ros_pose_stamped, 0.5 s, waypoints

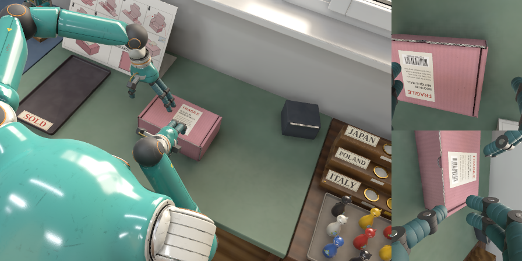R 418 -50 924, 78 3 -62, 62 1 78, 22, tips 0 -20 146, 12 19 147, -12 19 146. L 515 91 914, 3 -24 -97, 4 97 -24, 126, tips 0 75 145, 12 -73 147, -12 -73 147. Base. Camera -273 -330 1861, 61 20 -77, 44 -89 11
right_pose: {position: {x: 0.4182, y: -0.0501, z: 0.9240}, orientation: {x: 0.630, y: 0.643, z: 0.315, w: 0.301}}
right_gripper: {position: 0.0217}
right_thumb: {thumb_x: 0.0000, thumb_y: -0.0200, thumb_z: 0.1456}
right_index: {index_x: 0.0115, index_y: 0.0189, index_z: 0.1469}
right_middle: {middle_x: -0.0115, middle_y: 0.0187, middle_z: 0.1463}
left_pose: {position: {x: 0.5145, y: 0.0913, z: 0.9139}, orientation: {x: 0.018, y: 0.992, z: -0.120, w: 0.015}}
left_gripper: {position: 0.1261}
left_thumb: {thumb_x: 0.0000, thumb_y: 0.0749, thumb_z: 0.1450}
left_index: {index_x: 0.0115, index_y: -0.0729, index_z: 0.1469}
left_middle: {middle_x: -0.0115, middle_y: -0.0735, middle_z: 0.1467}
base: {forward: 0.0000, left: 0.0000, turn_left: 0.000}

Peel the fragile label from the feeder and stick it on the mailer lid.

right_pose: {position: {x: 0.4187, y: -0.0501, z: 0.9240}, orientation: {x: 0.630, y: 0.643, z: 0.315, w: 0.301}}
right_gripper: {position: 0.0224}
right_thumb: {thumb_x: 0.0000, thumb_y: -0.0199, thumb_z: 0.1456}
right_index: {index_x: 0.0115, index_y: 0.0183, index_z: 0.1460}
right_middle: {middle_x: -0.0115, middle_y: 0.0183, middle_z: 0.1461}
left_pose: {position: {x: 0.5030, y: 0.1060, z: 0.9595}, orientation: {x: 0.026, y: 0.992, z: -0.121, w: 0.014}}
left_thumb: {thumb_x: 0.0000, thumb_y: 0.0758, thumb_z: 0.1453}
left_index: {index_x: 0.0115, index_y: -0.0740, index_z: 0.1463}
left_middle: {middle_x: -0.0115, middle_y: -0.0736, middle_z: 0.1470}
base: {forward: -0.0004, left: 0.0000, turn_left: 0.000}
